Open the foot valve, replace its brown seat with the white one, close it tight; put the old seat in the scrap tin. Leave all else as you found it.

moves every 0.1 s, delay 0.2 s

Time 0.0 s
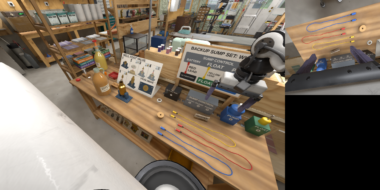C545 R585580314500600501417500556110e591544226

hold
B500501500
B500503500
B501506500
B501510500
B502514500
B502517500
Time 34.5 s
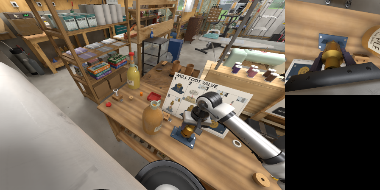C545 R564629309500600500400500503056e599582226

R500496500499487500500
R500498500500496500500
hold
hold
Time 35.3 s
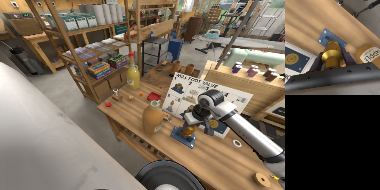C545 R564624310500600500402500481056e599579227

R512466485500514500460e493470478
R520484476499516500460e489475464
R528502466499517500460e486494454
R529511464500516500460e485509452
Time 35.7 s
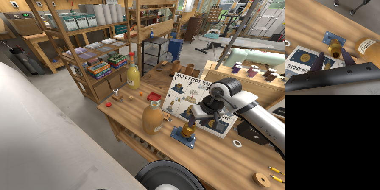C545 R569610304500600500400500501046e596568219

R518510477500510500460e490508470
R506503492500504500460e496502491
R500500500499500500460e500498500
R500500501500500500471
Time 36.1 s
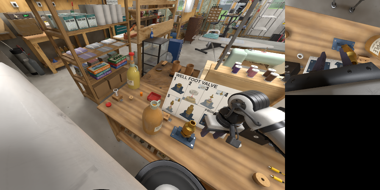C545 R577613294500600500401500516029e592570206

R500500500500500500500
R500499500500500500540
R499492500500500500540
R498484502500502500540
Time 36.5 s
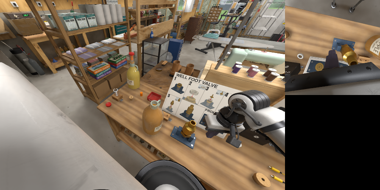C545 R577613294500600500401500516000e592570206

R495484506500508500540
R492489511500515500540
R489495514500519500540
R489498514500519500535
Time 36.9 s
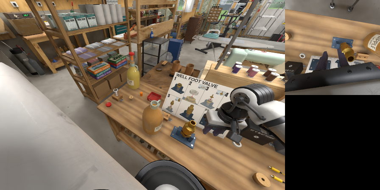C545 R575607297500600500404500528040e592565209

R488499514500519500500
R488499514500519500500
R489500514500519500500
R489501514500519500500
